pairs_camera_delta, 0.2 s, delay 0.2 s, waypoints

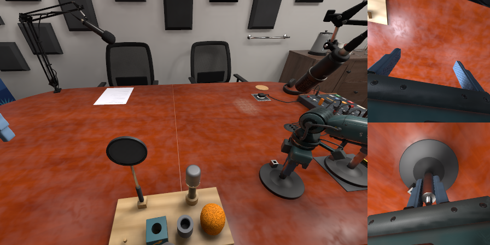R 364 163 555, 0 81 58, -46 52 -72, 21. L -431 28 325, 0 81 58, -100 5 -8, 110. Base. Camera 526, 0 -81 -58

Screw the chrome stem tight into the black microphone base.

R: position x=-1 y=-1 z=+1 rotation rx=-0.5 ry=+13.8 rz=+9.9 grip=+10 | L: position x=+0 y=+0 z=+0 rotation rx=+0.0 ry=+0.1 rz=-0.1 | base forward=+0 left=+0 turn_left=+0.0
